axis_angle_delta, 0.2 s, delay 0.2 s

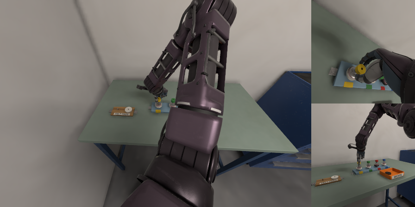R 292 -480 936, 0 1 -100, 7 -100 -1, 31, tips 13 17 105, 20 61 106, 5 61 105, -8 34 54, -18 33 48. Base. Head -61 46. Camera 89 -74 1370, 34 -61 -72, -88 -48 0

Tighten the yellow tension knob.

position: 0.1 -0.1 0.1; rotation: -0.01 -0.01 1.00 55.2; gripper: 3.1; thumb: 0.0 0.0 0.0; index: 0.0 0.0 0.0; middle: 0.0 0.0 0.0; ring: 0.0 0.0 0.1; little: 0.1 0.0 0.1
base: 0.0 0.0 0.0
